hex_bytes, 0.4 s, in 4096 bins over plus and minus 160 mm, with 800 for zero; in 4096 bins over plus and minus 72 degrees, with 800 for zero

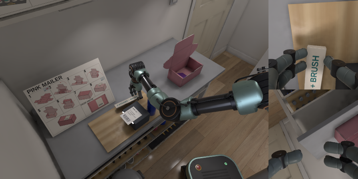R 809 773 817, -61 68 40, -78 -47 -41, 30, tips 0 -24 130, 12 23 130, -12 23 131. L 14 858 685, -2 100 1, 54 2 -84, 25, tips 0 25 145, 12 -17 147, -12 -18 146. Base. Camera 913, 0 76 65, 100 0 0

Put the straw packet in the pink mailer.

8007FB7FF800800800C35800800800800800800800800800B489B27337D07D2BBFEB88008008008008117F7800800800800800800
